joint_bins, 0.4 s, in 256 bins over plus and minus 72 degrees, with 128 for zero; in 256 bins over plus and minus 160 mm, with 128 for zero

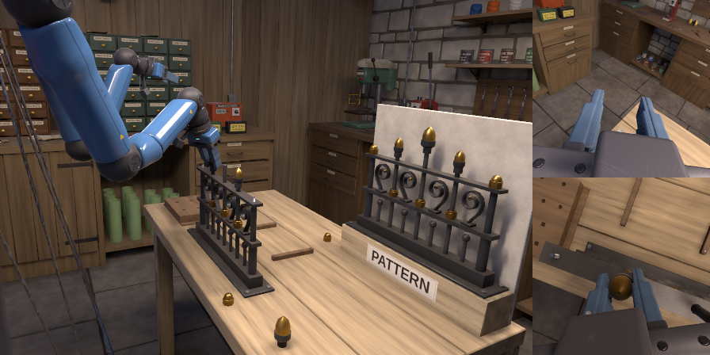R joints -39 21 97 -4 -93 8, 523 126 281, 39 22 -90, 50 -86 0, 26. L joints 34 9 141 -1 -77 0, 490 495 527, 79 54 -29, 57 -82 0, 40. Torso joints 780. Base. Camera 76 -1082 573, 45 85 -25, 89 -46 3

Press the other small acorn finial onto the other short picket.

128 128 128 128 129 128 0 128 128 128 128 128 128 109 128 128 128 128
